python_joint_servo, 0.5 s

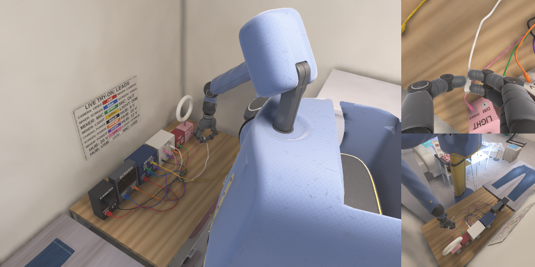R joints 52 94 -93 93 -46 -1 53, 412 -848 96, 6 -1 -100, 80 60 4, 4, tips 0 -15 159, 15 9 160, -15 14 159. Torso joints 914. Base. Camera 96 514 1234, 19 -76 -61, -96 -28 4
arm.servo_j([0.909, 1.636, -1.622, 1.628, -0.800, -0.016, 0.922])
arm.gripper.move(0.004)
arm.move_thumb(0.000, -0.015, 0.159)
arm.move_index(0.015, 0.009, 0.160)
arm.move_middle(-0.015, 0.014, 0.159)
torso.move(0.914)
base.move(0.000, 0.000, 0.000)

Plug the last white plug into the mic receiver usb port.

arm.servo_j([0.892, 1.566, -1.602, 1.558, -0.751, 0.035, 0.554])
arm.gripper.move(0.000)
arm.move_thumb(0.000, 0.000, 0.149)
arm.move_index(0.015, -0.004, 0.153)
arm.move_middle(-0.015, 0.002, 0.154)
